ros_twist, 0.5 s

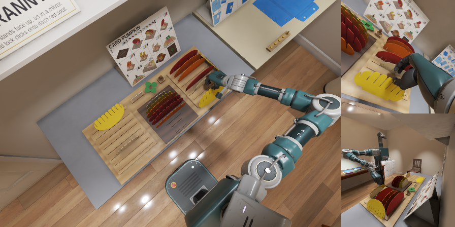R 450 -426 142, 6 0 -100, 100 -3 6, 17, tips 14 31 124, 24 63 126, 7 63 125, -10 40 66, -21 39 59. Base. Camera 271 44 1082, 20 -19 -96, -65 -76 1

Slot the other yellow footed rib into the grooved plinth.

twist: {linear: {x: -0.008, y: 0.000, z: -0.025}, angular: {x: 0.00, y: 0.01, z: 0.00}}
gripper: {position: 0.017}
thumb: {thumb_x: 0.000, thumb_y: 0.000, thumb_z: 0.000}
index: {index_x: 0.000, index_y: 0.000, index_z: 0.000}
middle: {middle_x: 0.000, middle_y: 0.000, middle_z: 0.000}
ring: {ring_x: 0.000, ring_y: 0.000, ring_z: 0.000}
little: {little_x: 0.000, little_y: 0.000, little_z: 0.000}
cmd_vel: {linear: {x: 0.000, y: 0.000}, angular: {z: 0.000}}
